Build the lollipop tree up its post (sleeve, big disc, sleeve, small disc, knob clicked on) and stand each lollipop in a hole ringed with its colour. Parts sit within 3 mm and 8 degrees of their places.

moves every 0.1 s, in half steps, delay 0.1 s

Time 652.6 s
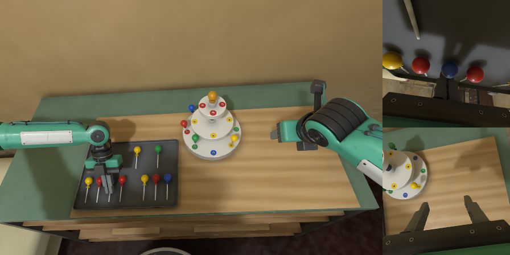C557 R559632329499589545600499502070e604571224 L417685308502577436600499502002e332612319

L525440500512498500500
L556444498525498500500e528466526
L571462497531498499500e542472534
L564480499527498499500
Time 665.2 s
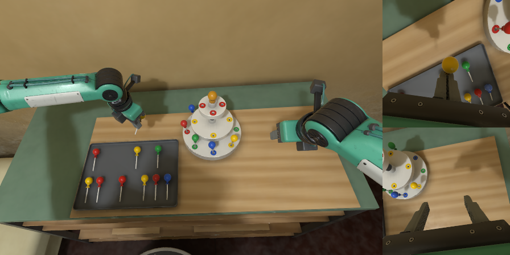C557 R559632329499590545600499502070e604570224 L444658360511599505579495439002e349591330

L562482530519530480500
L560484531518532479500
L560486531517530477500
L562486530514530476500
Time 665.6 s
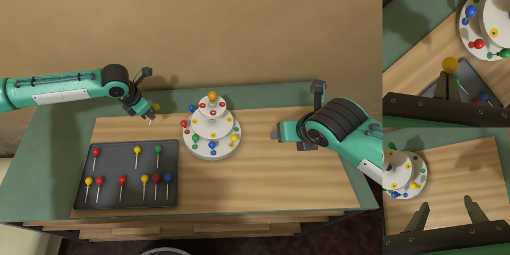C557 R559632329499589545600499502070e604570224 L458655367527595514562493422002e353592332

L562488530514530476500
L561490528514530476500e522522511
L562492525511530475500e526522511
L562492525509532475500
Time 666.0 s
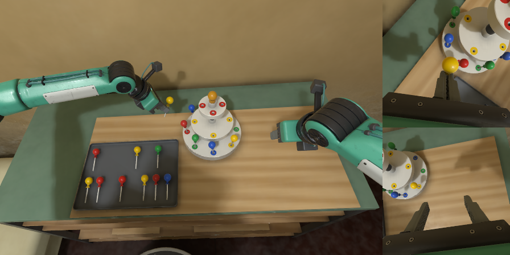C557 R559631329500589545600499502070e604570224 L471653373545588514543492410002e357597334

L560494526509532475500
L560492526509530475500
L559494524508530473500
L560494522506530474500
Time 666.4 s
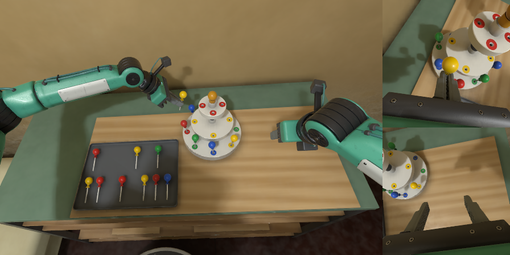C557 R559632329499589545600499502070e604570224 L484652378563578506520492402002e363604336

L560494522504530475500
L561494519503530476500
L564498512503528476500
L566502507502524478500e579542502
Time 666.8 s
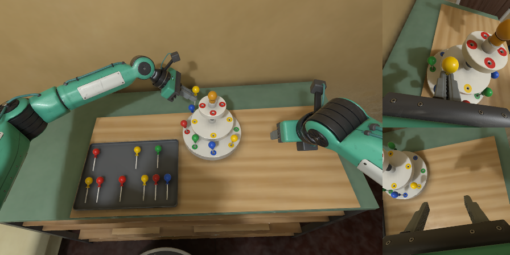C557 R559632329499589545600499502070e604570224 L497651383576565492497492400002e374614337

L563508497500516484500e572526501
L554510491500510491500e559516499
L531508490e536514498
Le518508499
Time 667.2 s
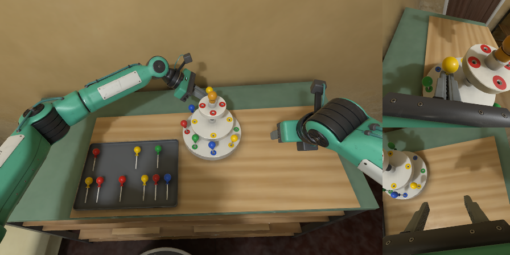C557 R559632329499589545600499502070e604569224 L510653382580557484485493401002e387621337

hold
hold
hold
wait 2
L496502497501500497500
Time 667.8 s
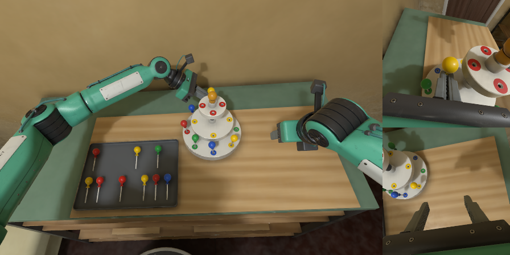C557 R559632329499589545600499502070e604569224 L510653382580558484486493401002e389621337

L496508497
L496510497
L497508499
L499508498
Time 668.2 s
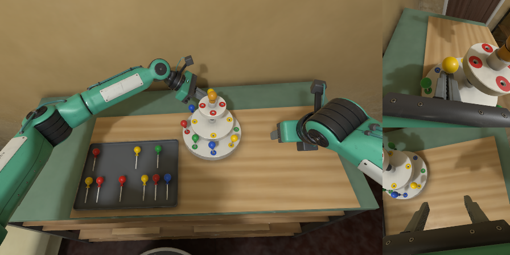C557 R559632329499589545600499502070e604569224 L510655382581557484485493401002e388623337

L499508498
L498508497
L496508497
L496508497
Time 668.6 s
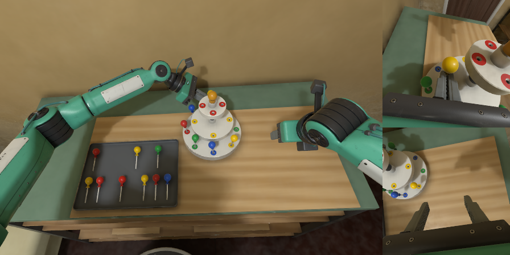C557 R559632329499589545600499502070e604569224 L510657382581557484485493401002e389624336

L499506498
L499502498
hold
hold
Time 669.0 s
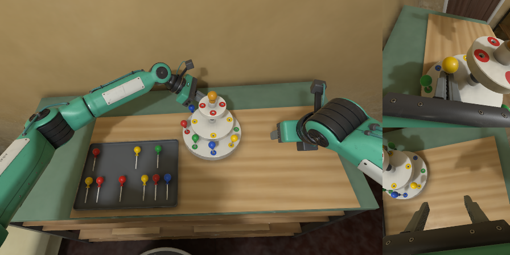C557 R559632329499589545600499502070e604569224 L510659382581557484485493401002e389625336

hold
hold
L496496497
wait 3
L496498497500500500512
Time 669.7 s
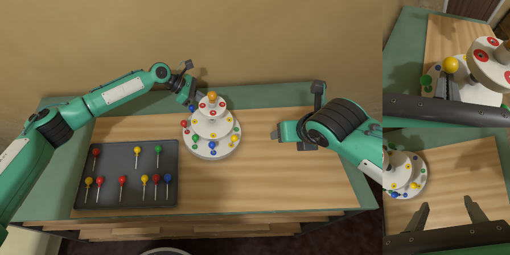C557 R559632329499589545600499502070e604569224 L510658382581557484485493401002e389625336

hold
hold
L499498498
L484492500
L458480503
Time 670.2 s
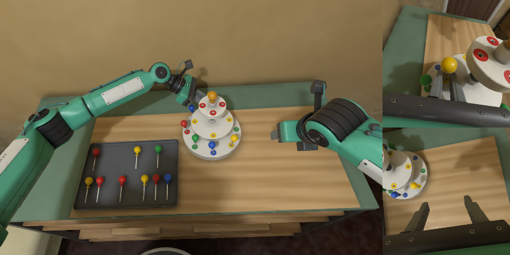C557 R559632329499589545600499502070e604569224 L509658382581557484486493401014e388625336

L433476498501494506500e441478501
L419484486500484516500e417460498
L420496471499476523500e413450496
L430506464498474526500e425450493
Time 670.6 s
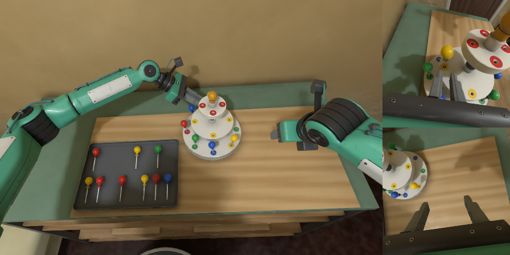C557 R559632330499589545600499503070e604569224 L498655381578561488491493401014e376620336

L437510460498472526500e443446495
L436512460498472529500
L436510460495472528505
L436510460493472529500
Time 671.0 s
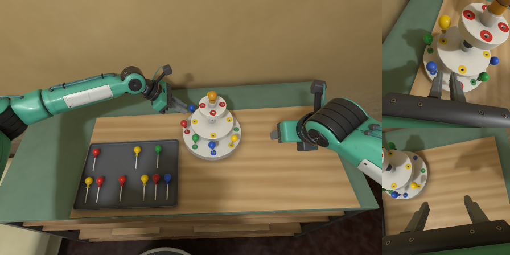C557 R559632329499589545600499502070e604569224 L484657374566575503512492401014e362609335

L436510458492470527500
L436510458492470527500
L435510456489472526500
L436510455488472527500
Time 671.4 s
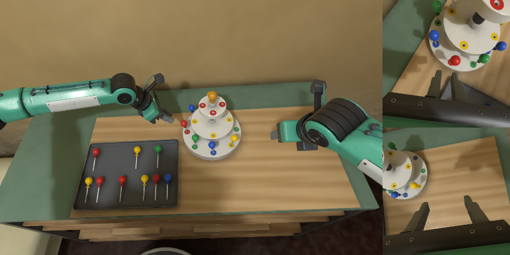C557 R559632329499589545600499503070e604569224 L471660366549586511534493406019e355601333

L436510455487472526500e486476496
Re498500505 L435510454485472527500e488476495
L434508452484472525506e490480494
L436508451483472523500
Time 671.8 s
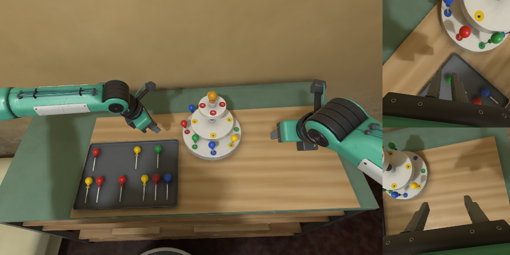C557 R559632329499589545600499503070e604569224 L457662357530595511554493416019e351596331

L436508451481472524500
L436506451480472522500
L435508449479472521500
L436508451479472521500
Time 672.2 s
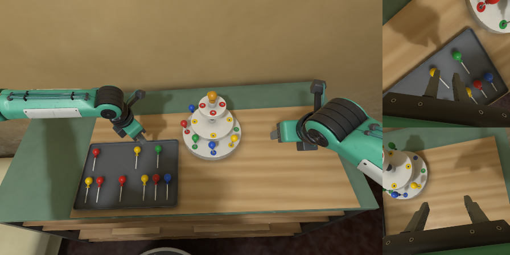C557 R559631329499589545600499503070e604570224 L444664347512599503571494430025e347594329

L437508448477472520500e481494490
Re502500503 L439506447476472518500
L439506447477472517506
L439508447475472516500
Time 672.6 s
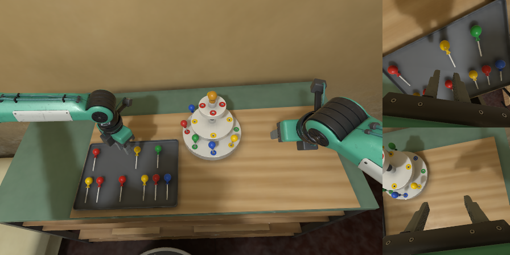C557 R559631330499589545600499503070e604569224 L431666337499599489584495447025e341593326

L440502449474472515500e470500480
L439506447473472513500
L440504446475474512507
L440504446474474510500
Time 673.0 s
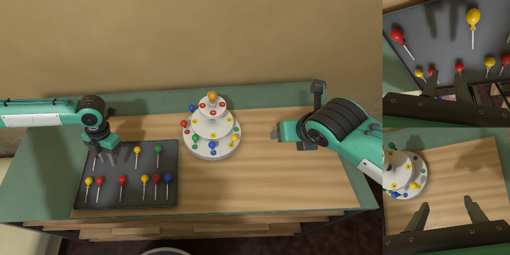C557 R559631329499589545600499502070e604570224 L418667327493595470594497466031e334595322

L443504447473472508500
L444506449472472507500
L447510449472474507500
L448514451473476506500
